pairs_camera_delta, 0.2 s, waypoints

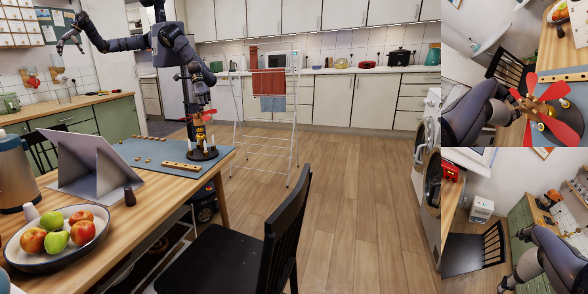R -885 -559 1526, 7 93 36, -85 24 -46, 96, tips 15 -12 123, 21 106 124, 4 106 125, -13 107 122, -28 104 102. L -92 -183 1266, 17 93 33, -19 -30 94, 0, tips 15 -39 124, 16 -56 125, 7 -45 62, -10 -43 56, -22 -41 51. Base. Camera 1270, -7 -93 -35

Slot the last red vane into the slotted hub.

R: position x=+0 y=+0 z=+0 | L: position x=+0 y=+6 z=+2 thumb thumb_x=+1 thumb_y=-7 thumb_z=-3 index index_x=+1 index_y=+8 index_z=-3 middle middle_x=+0 middle_y=+1 middle_z=+0 ring ring_x=+0 ring_y=+1 ring_z=+0 little little_x=+1 little_y=+0 little_z=+0 | base forward=+0 left=+0 turn_left=+0.0
